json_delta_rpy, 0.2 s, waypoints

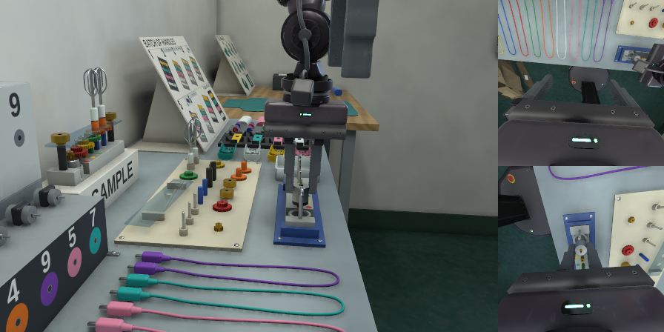R 389 -84 872, 0 0 -100, 100 -1 0, 22. L 366 131 1063, 0 0 -100, 0 -100 0, 110. Base. Camera 416 529 1082, 8 -95 -29, -100 -9 2

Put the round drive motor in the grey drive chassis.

{"right": {"position": {"x": -0.1, "y": 0.2, "z": -9.6}, "grip": 0.00}, "left": {"position": {"x": 0.1, "y": 0.0, "z": 0.0}, "rotation": {"roll": 0.1, "pitch": 0.0, "yaw": 0.0}}, "base": {"forward": -0.1, "left": -0.1, "turn_left": 0.0}}
